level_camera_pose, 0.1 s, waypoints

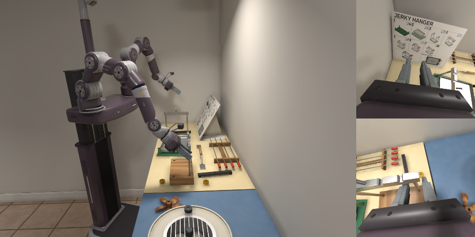R 25 476 920, 69 72 -1, -1 0 -100, 34. L -11 312 1697, 76 64 0, 1 0 -100, 26. Base. Camera 631, -2 30 95, 100 5 0
R506619480569572499499500400034 L497578674576564500501500400026 B500500500

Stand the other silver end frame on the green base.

R506619480569572499499500400000 L497578674576565499500499400026
